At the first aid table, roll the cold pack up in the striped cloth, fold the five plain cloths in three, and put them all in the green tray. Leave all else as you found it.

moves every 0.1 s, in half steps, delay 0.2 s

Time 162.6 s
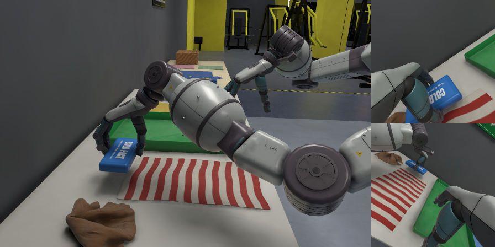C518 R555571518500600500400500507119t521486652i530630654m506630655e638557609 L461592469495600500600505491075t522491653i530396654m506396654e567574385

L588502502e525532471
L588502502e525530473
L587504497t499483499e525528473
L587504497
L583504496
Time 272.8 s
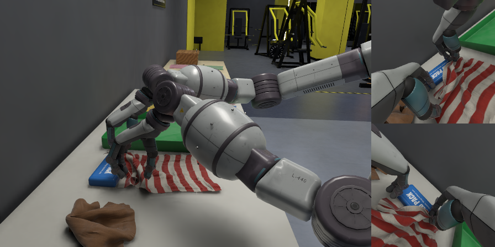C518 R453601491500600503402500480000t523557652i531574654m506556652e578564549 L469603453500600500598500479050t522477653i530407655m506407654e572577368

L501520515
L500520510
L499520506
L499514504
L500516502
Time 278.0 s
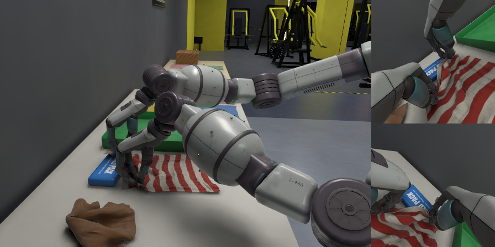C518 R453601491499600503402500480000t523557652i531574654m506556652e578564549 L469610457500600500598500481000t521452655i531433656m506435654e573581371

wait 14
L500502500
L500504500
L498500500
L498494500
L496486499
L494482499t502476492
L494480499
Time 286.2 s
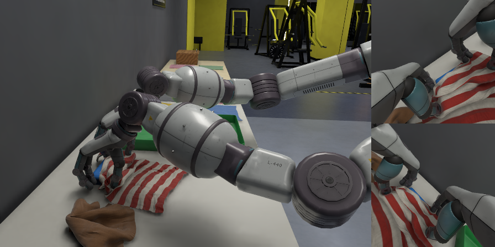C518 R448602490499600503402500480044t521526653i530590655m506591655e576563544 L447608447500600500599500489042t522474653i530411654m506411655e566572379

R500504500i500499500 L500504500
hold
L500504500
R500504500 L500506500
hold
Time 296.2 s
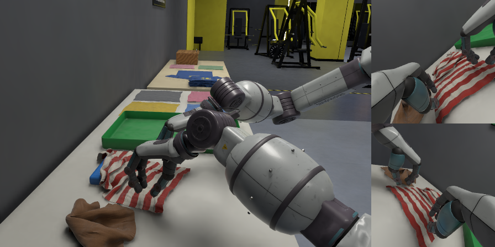C518 R496603474476597495405476481017t522539653i530576655m506576655e605587567 L481604429478597510588524460016t522460654i530424655m506423654e597587336

R510518494 L506518499
R505510497 L502510500
hold
hold
hold
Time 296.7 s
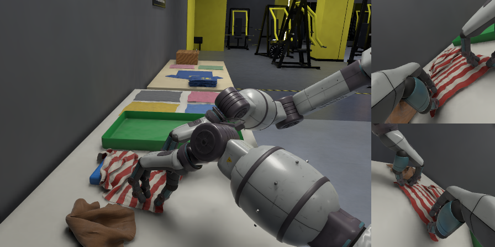C518 R498607472476597495405476481017t522539653i530576655m506576655e607589567 L483608428478597510588524460016t522460654i530424655m506423654e599588335

hold
L500500500
R500502500 L500502500
hold
R498504500 L500504500
hold
R500504500
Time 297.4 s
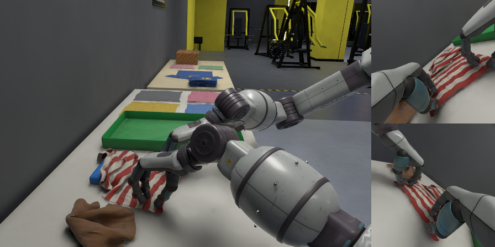C518 R498608472476597495405476481017t522539653i530576655m506576655e607590566 L483609428478597510588524460016t522460654i530424655m506423654e599589335

hold
L500502500
hold
hold
hold
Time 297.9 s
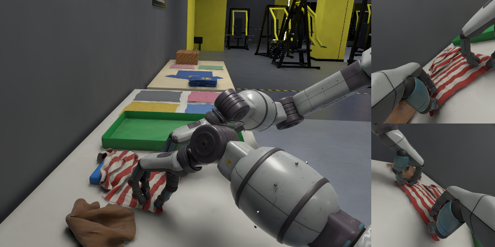C518 R498608472476597495405476481017t522539653i530576655m506576655e607590566 L483609428478597510588524460016t522460654i530424655m506423654e599589335

R502500502 L502500502
R503502505 L505502503
R506504508 L511502507
R508504512 L517502508
R509504514 L520504511
R509504514t499499501 L520504511t500501500
R509504514t499498501 L518506510
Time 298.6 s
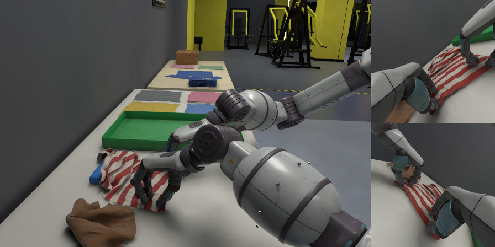C518 R499609474476597495405476481015t522541652i530576655m506576655e609590568 L485609430478597510588524460015t522460653i530424655m506423654e600590335

R509504514 L519506508
R511506515 L519504508t500503500
R511506515t499495502 L518504510
R511506515 L518506510t500504500
R509506514t498494502 L520506511t500504501
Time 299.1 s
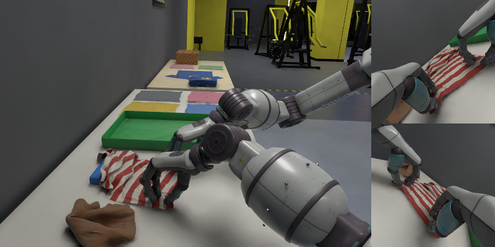C518 R502609477476597495405475481013t522543652i530576655m506576655e612590572 L490610432478597510588524460014t521458653i530424655m506423654e602591335

R509508514t498493501 L520506511
R511508515t498492501 L520506511t500505502
R511508517 L518508510t501505502
R511508517t498491502 L518508510
R511508515 L520508511t501506501
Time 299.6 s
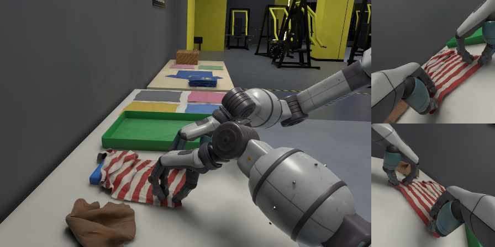C518 R505609481476597495405475481014t522542653i530576655m506576655e615589575 L496610435478597510588524460014t520458653i530424655m506423654e604593335

R509508514 L520508511
R508508512t498491501 L517508508t502507502
R506508512 L513508507t502507502
R505508507
Rt499492501 Lt502507502
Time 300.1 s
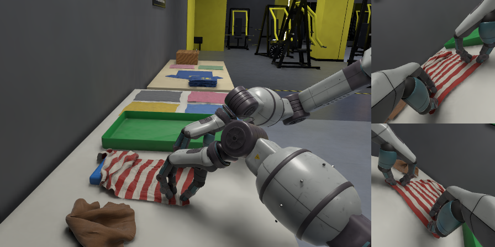C518 R507608484476597495405476481016t521540653i530576655m506576655e618588578 L500609437478597510588524460014t521459653i530424655m506423654e606594335

hold
Lt502508502
hold
R502506502 L504508501
R505506505 L508506502
R511506507 L512506503
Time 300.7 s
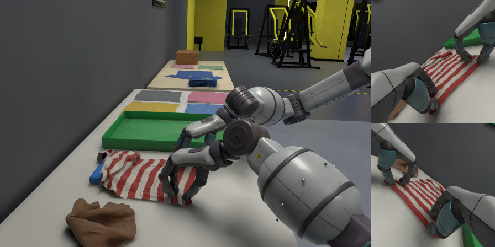C518 R508608484476597495405476481017t521539653i530576655m506576655e619588578 L501609437478597510588524460015t522460653i530424655m506423654e606594335

R515506507t500494502 L516506504
R517506508 L519508504t500507501
R517508508 L521508505
R519508508 L520508503
R519508508t499495501 L520508503
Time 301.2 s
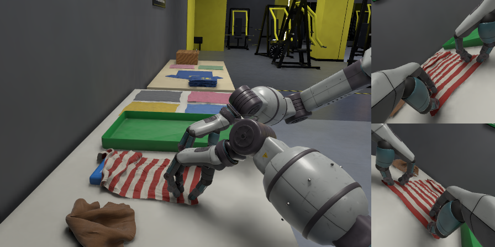C518 R512608486476597495405475481017t522539654i530576655m506576655e621588581 L506609438478597510588524460017t522462654i530424655m506423654e608595334

R518510510 L520508503t499505501
R518510510 L519508504
R519508508 L519508504
R516508510 L519508504
R516510510t498493501 L520508503t498505500
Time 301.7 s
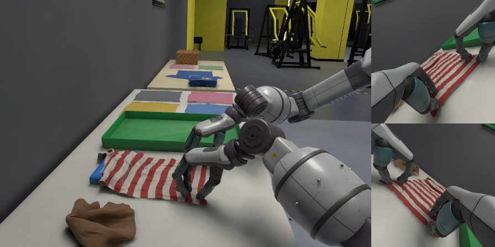C518 R516608488476597495405475481016t522541653i530576655m506576655e625588584 L511609439478597510588524460017t522461654i530424655m506423654e610596333

R518510510 L520508503
R517508508 L518508502
R513508507t496491502 L512508501
Rt496490502 L506508499t497505501
hold
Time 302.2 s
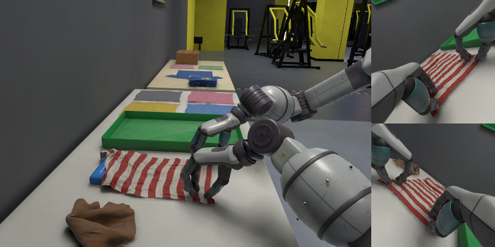C518 R521608490476597495405475481015t523542653i530576655m506576655e629588586 L516609440478597510588524460016t523460652i530424655m506423654e612597332

Rt495490502 Lt497506502
hold
Rt495490501 L498500500t496508502i500498500m500498500
L496496499t496513501i500494500m500495500
Rt495489501 L494490499498500498500t496517501i500491500m500492500
L490480500497498495500t497518500i500489500m500490500
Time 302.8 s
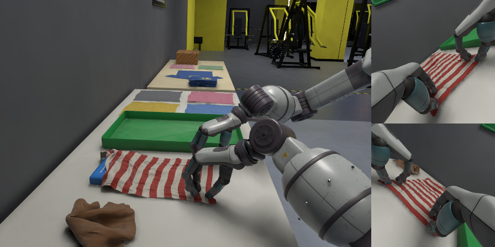C518 R521608490476597495405475481015t522541653i530576655m506576655e629588586 L516609440478597510589524460019t522462654i530423655m506422654e612597332

L483466502497496495500t500513499i500489500m500489500
L474462504497496493500t502506499i500489500m500489500
L464462506497494493500t503501499i500492500m500492500
Rt497492502 L452466505497494493500t502499500
Rt498493502 L443468507497494493500
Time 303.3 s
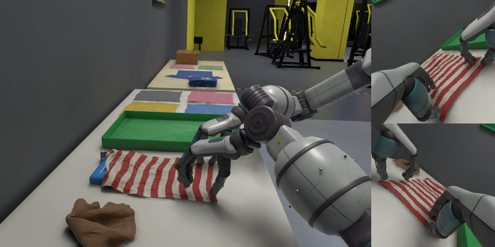C518 R521608490476597495405476481018t520538653i530576655m506576655e629587586 L511601440483598507591519463056t520482653i530405655m506406654e604594337

L435470508497492493500t500499500
L430472511497492495500
L428478510497494495500
Rt499493501 L426482510497494495500
L426488510497492495500e452470540
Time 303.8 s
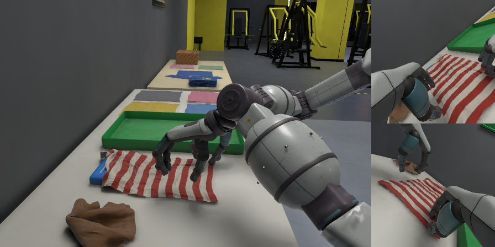C518 R521608490476597495405476481017t520539654i530576655m506576655e629587586 L497594442488599504594513467056t521481653i530404655m506404654e590589348

L430492511497492495500
Rt499494501 L432496511499492496500
L432500509499492496500
Rt499494501 L434502510499492496500
Rt500494501 L434502510499490496500
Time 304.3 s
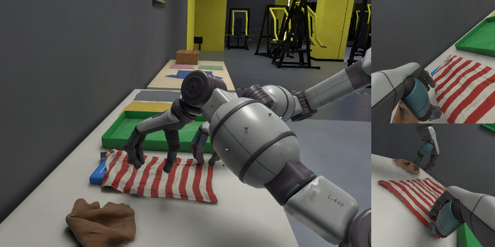C518 R521608490476597495405476481017t521539654i530576655m506576655e629587586 L477592445494600502596506474056t521481653i530404655m506404654e579582359

L434504512499490496500
L431502513499490496500
L436504512499492496500
R500510502t500495501 L442506509498492498500
L455506508498494500500
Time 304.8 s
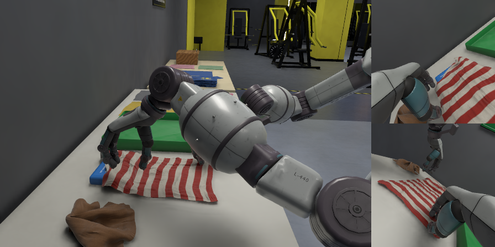C518 R521608490476597495405476481017t521539653i530576655m506576655e629587586 L462592447499600500598501481056t521481653i530404655m506404654e570575372

L468506505500496500500
L481504504500498500500
Rt500495500
hold
hold
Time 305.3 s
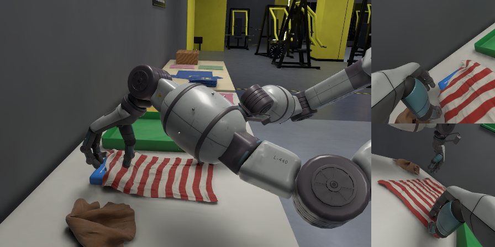C518 R521608490476597495405476481017t521539653i530576655m506576655e629587587 L453593449501600500599499485056t521481653i530404655m506404654e566571378

Rt500496501
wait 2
L498502500
Rt500496502
hold
L498502502
Rt500496501
Lt500497500i500502500m500502500
Rt500496501 L495502505t500495500i500505500m500505500
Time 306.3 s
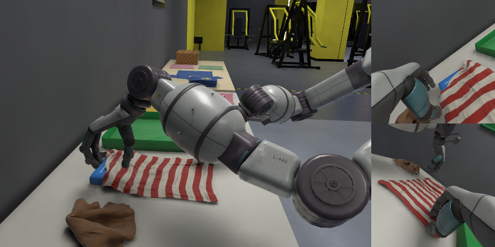C518 R521608490476597495405476481017t521540653i530576655m506576655e629587587 L453593449500600500599500485056t521481653i530404655m506404654e566572378

L491504512t500495500
L487506520t500496500i500505500m500505500
L486508524t500496500i500505500m500505500
L484510523t500496500
L484514523t501500500i500501500m500500501e492492519
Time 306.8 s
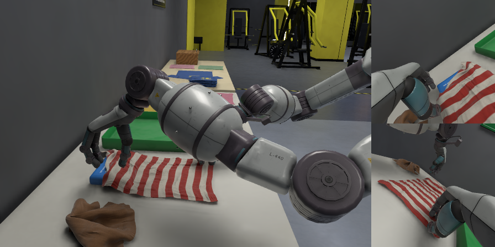C518 R521608490476597495405476481016t521540653i530576655m506576655e629587587 L451594452500600500599499485044t521475653i530410655m506411654e565571381

L482518523t500495499i500504499m500502499
L483520519t500499500i500501500m500501500
L486520515t500497500i500502500
L489522512t500501500i500498500m500499500
L490526510i500499500
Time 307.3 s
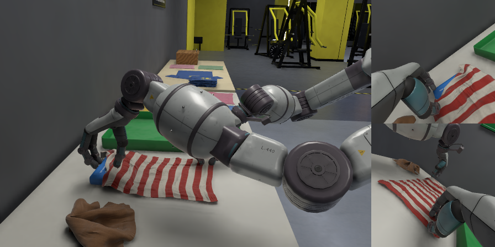C518 R521608490476597495405476481016t521540653i530576655m506576655e629587587 L447598457501600500599499485037t522471653i530414654m506413654e563569387

L492526506t500501500
L493520505
Rt500496500 L495512503
L498506502
hold
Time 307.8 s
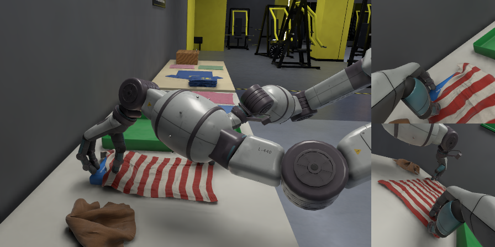C518 R521608490476597495405476481017t521540653i530576655m506576655e629587587 L446603459500600500599500485039t521472653i530413654m506412654e564570389

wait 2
Rt500497501 L498504500500498500500
L498506500
L500508500
L500508500
hold
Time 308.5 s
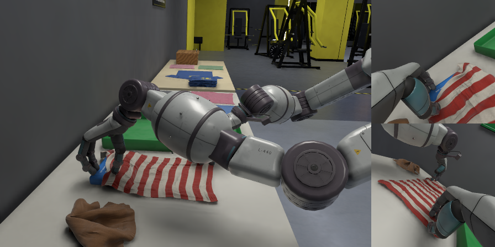C518 R521608490476597495405476481017t521539653i530576655m506576655e629587587 L446603459500600500599500486038t521471653i530413654m506412654e564570389

L498508500
Rt500497502
hold
Rt500497501
Lt500500501
hold
Lt500497500i500503500m500503500
Lt500495500i500504500m500504500
Lt500494499i500504500m500504500
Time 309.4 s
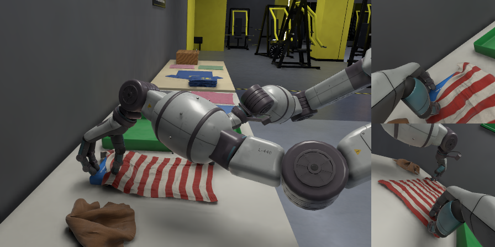C518 R521608490476597495405476481016t521540653i530576655m506576655e629587587 L446603459500600500599499486038t521471653i530413654m506412654e564570390

Lt500495500i500504500m500504500
Lt500496500i500504500m500504500
Rt500496501 Lt500497500i500504500m500504500
L498508500t500496500i500504500m500504500
Lt500495500i500504500m500504500
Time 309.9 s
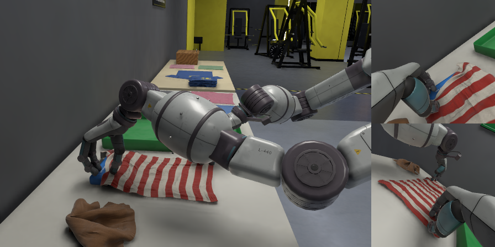C518 R521608490476597495405476481016t521540653i530576655m506576655e629587587 L446603459501600500599499486026t521466653i530419654m506419654e564570390

Li500504500m500504500
Lt501495500i500505500m500504500
Lt501495500i500505500m500504500
Lt501495500i500505500m500504500
Lt500495500i500505500m500504500
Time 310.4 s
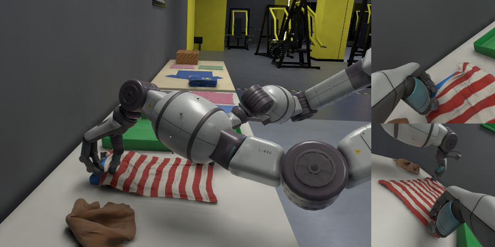C518 R521608490476597495405476481016t521540653i530576655m506576655e629587587 L446603459500600500599500486013t521460653i530427655m506426654e564570390

Lt500494500i500505500m500504500
L498508500t500494500i500505500m500504500
Lt500494500i500506500m500504500
Rt500495501 Lt500493499i500506499m500505500
Lt501493499i500507499m500505500
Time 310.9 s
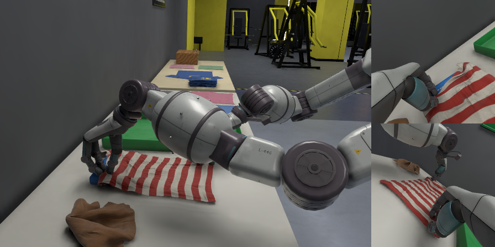C518 R521608490476597495405476481016t521540653i530576655m506576655e629587587 L446603459500600500599500486001t521454654i530433655m506431654e564570390

L498508500t501497499i500505499m500505500
Lt501496499i500504499m500502500
Lt501488497i499508497m500502499
Lt502481494i499512495m500504497
L498508500t503476492i499514494m500505497
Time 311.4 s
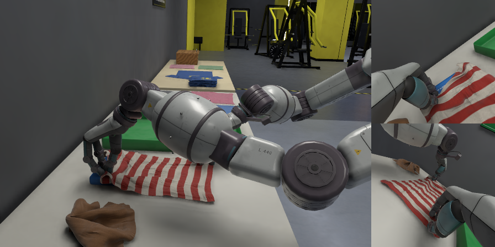C518 R521608490476597495405476481016t521540653i530576655m506576655e629587587 L446603459500600500599500486000t521453654i530436655m506436655e564570390

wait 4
Rt500495500
hold
hold
L498506500
hold
Rt500496502 L498508500
hold
Rt500497502
hold
hold
hold
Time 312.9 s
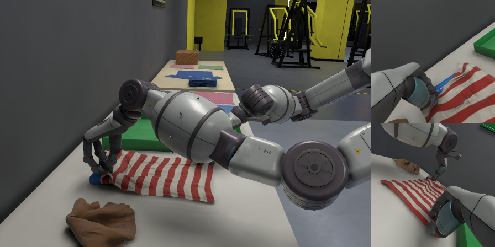C518 R521608490476597495405476481016t521540653i530576655m506576655e629587587 L446603459500600500599500486000t520453655i530437655m505439653e564570390

hold
hold
Rt500496500
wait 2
Rt500496501
L498502500
hold
L498502498
L499496496500502500500m501503499
L497488495
L495480497
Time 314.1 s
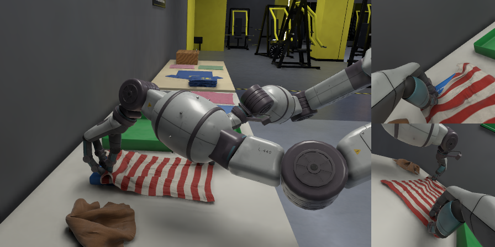C518 R521608490476597495405476481016t521540653i530576655m506576655e629587587 L446603459500600500599500486000t520453654i530438655m506439653e564570389

L492474498
L492472500
L490474500m500503498
Rt500497501 L488478499
L486478499
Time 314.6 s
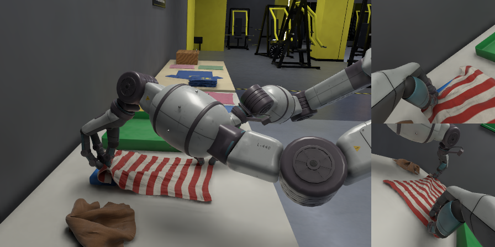C518 R521608490476597495405476481017t521540653i530576655m506576655e629587587 L444596458500600500599500485000t520454655i530438655m506439653e562567390

L487482501
L489488502
hold
hold
hold
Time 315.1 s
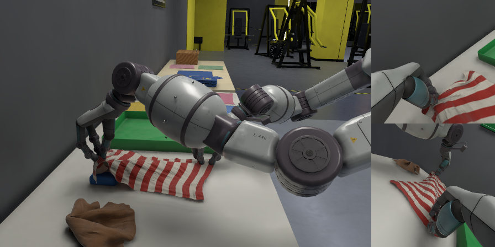C518 R521608490476597495405476481016t521540653i530576655m506576655e629587587 L442592458500600500599500485000t520452654i529442653m506439653e560563392

hold
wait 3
R498504500t500496501i500501500m500501500 L496500499
R498496500t500492501i500505500m500504500 L494498499502500500500
R496484501500502498500t500487501i500508500m500508500 L492496500
R496472501503502497500t500484500i500510500m500510500 L490496500
